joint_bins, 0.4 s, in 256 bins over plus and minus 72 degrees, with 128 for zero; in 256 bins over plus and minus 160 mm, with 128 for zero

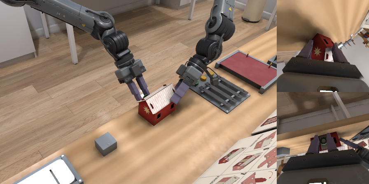R joints -25 1 -49 84 41 -23 9, 251 14 833, 61 10 -78, -5 99 9, 27. L joints 36 39 -93 80 -20 11 -31, 347 76 851, 2 -73 -69, 57 -56 61, 65. Torso joints 721. Base. Camera 712 -428 1411, -55 51 -66, 65 76 4

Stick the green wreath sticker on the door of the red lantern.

128 127 128 127 128 128 128 47 128 128 128 128 128 128 128 174 128 128 128 128
